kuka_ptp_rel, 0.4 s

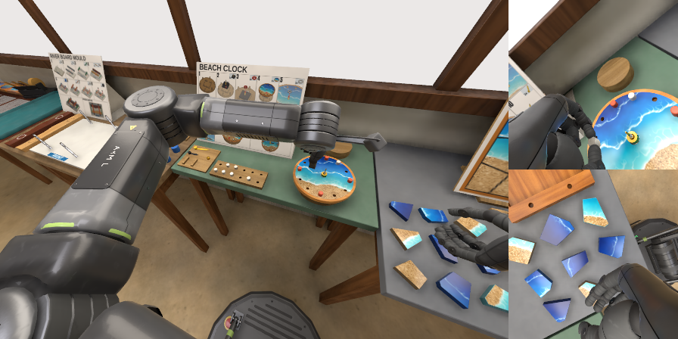R joints 93 74 -70 130 -90 88 31, 435 -271 899, 71 34 -61, -55 -26 -79, 20, tips 15 30 125, 21 65 125, 4 65 125, -13 65 121, -27 67 109. L joints 105 23 -91 107 56 -86 86, 535 21 881, 4 0 -100, -100 -1 -4, 1, tips 17 -34 106, 19 -58 108, 7 -44 64, -10 -41 58, -22 -42 52. Torso joints 176. Base. Camera 158 30 1253, 59 29 -75, 37 -93 -7

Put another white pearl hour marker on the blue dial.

R: PTP_REL {A1 -0.01, A2 -0.08, A3 -0.03, A4 0.06, A5 -0.06, A6 0.02, A7 0.12}
R: GRIP(20.6)
L: PTP_REL {A1 -1.74, A2 -10.98, A3 -0.80, A4 -15.41, A5 0.45, A6 11.05, A7 -13.02}
L: GRIP(0.0)
